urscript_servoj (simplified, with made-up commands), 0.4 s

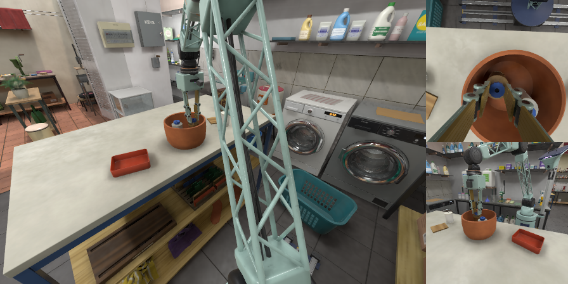R joints 28 29 86 0 65 -22, 735 -377 150, 0 0 -100, 10 100 0, 34. Torso joints 144. Camera 44 147 527, 60 -59 -53, -70 -71 0
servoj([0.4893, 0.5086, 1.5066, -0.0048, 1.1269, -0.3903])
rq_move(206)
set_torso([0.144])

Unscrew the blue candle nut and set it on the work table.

servoj([0.4933, 0.5057, 1.5116, 0.0070, 1.1208, -1.0601])
rq_move(218)
